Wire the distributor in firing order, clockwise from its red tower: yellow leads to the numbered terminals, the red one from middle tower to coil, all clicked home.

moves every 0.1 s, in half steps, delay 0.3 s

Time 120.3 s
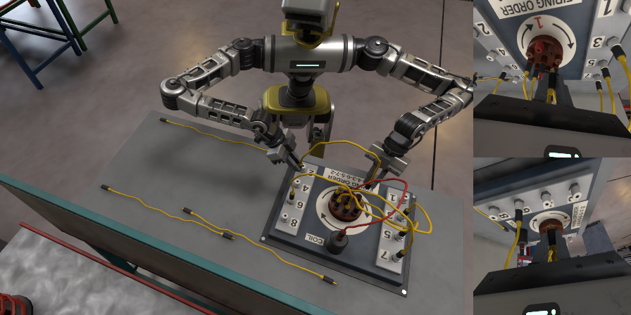C553 R541717395559577475539500592015e442663434 L590714370464586463572500431015e667675435

R500514500 L497520499
hold
hold
L500500500
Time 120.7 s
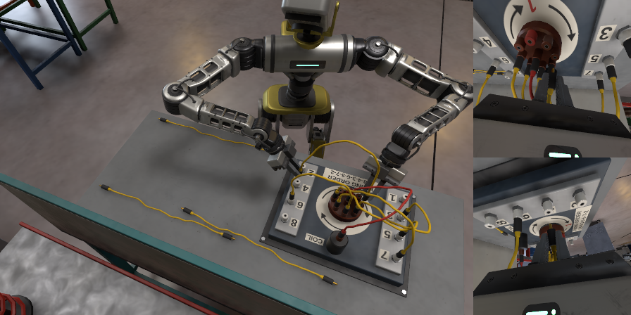C553 R541722394560576475539500592015e442667434 L589719368463584461573500432015e666678435

R500500500 L500502500
R498512501498500501500 L502514499
R499524503 L503526501499498498500
R499526503 L503528501
R500522500 L500524500
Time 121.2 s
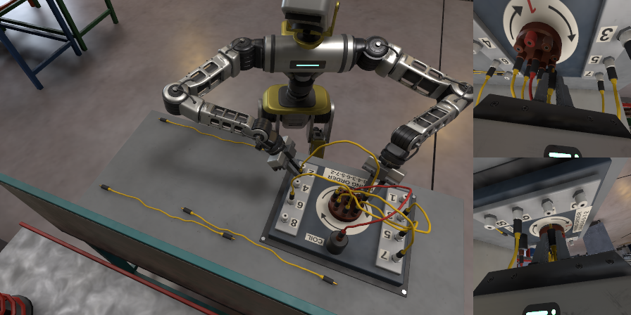C553 R541724395559576474539500592015e442667433 L590721368463584461573500432015e666678435

R500522500e500508500 L500522500
R500520500e503504497 L500520500
R500512500 L500512500
R500506500500500500500
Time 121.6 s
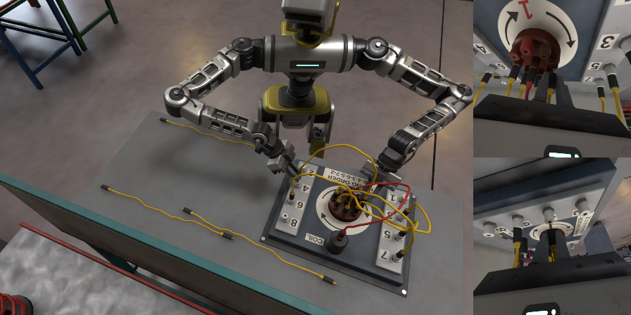C553 R541729395559576474539500592015e442670433 L590727368464584460573499432015e666680435

hold
hold
R500514500 L500514500
R500526500 L500524500
R500528500 L500528500
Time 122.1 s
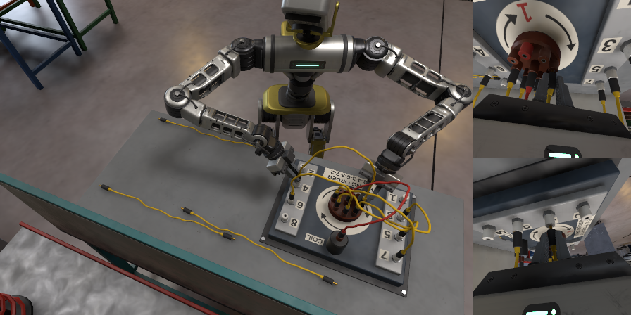C553 R541729395560576474539501592015e442670433 L590727368464584460573499432015e666681435

R500530500 L500534500
R500528500 L499532498
hold
R500516500 L499518498
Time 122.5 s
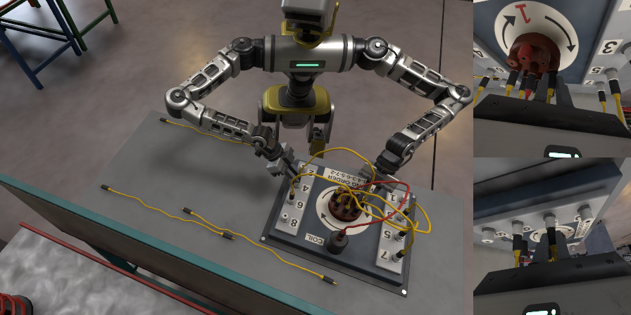C553 R541732395560575473539501592015e442672434 L590730368463583459574499432015e666682436

R500506500 L499508498
R500500500 L499502498
R500496500 L499500498
L499498498
